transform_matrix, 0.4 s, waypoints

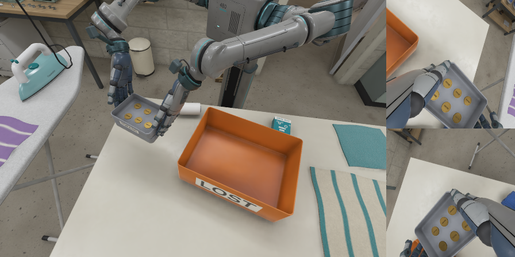R 696 84 231, -2 95 -32, 51 -27 -82, 26, tips 55 104 74, 28 140 93, 5 150 96, -17 142 92, -40 120 81. L 686 129 231, 37 -87 -33, -34 -46 82, 26, tips 55 -104 74, 27 -141 91, 4 -151 96, -18 -142 93, -40 -120 81. Camera 876 474 629, -43 -38 -82, -69 73 2
right matrix: 0.860 0.510 -0.023 0.696 0.183 -0.267 0.946 0.084 0.477 -0.817 -0.323 0.231; gripper: 0.026; thumb: 0.055 0.104 0.074; index: 0.028 0.140 0.093; middle: 0.005 0.150 0.096; ring: -0.017 0.142 0.092; little: -0.040 0.120 0.081
left matrix: 0.863 -0.342 0.372 0.686 0.192 -0.459 -0.868 0.129 0.467 0.820 -0.330 0.231; gripper: 0.026; thumb: 0.055 -0.104 0.074; index: 0.027 -0.141 0.091; middle: 0.004 -0.151 0.096; ring: -0.018 -0.142 0.093; little: -0.040 -0.120 0.081

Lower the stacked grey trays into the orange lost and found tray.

right matrix: 0.859 0.509 -0.051 0.655 0.193 -0.229 0.954 0.160 0.474 -0.830 -0.295 0.249; gripper: 0.011; index: 0.026 0.137 0.096; middle: 0.005 0.145 0.102; ring: -0.017 0.138 0.097; little: -0.040 0.120 0.082
left matrix: 0.860 -0.348 0.373 0.648 0.206 -0.432 -0.878 0.193 0.467 0.832 -0.300 0.248; gripper: 0.011; index: 0.027 -0.137 0.096; middle: 0.004 -0.144 0.104; ring: -0.017 -0.138 0.096
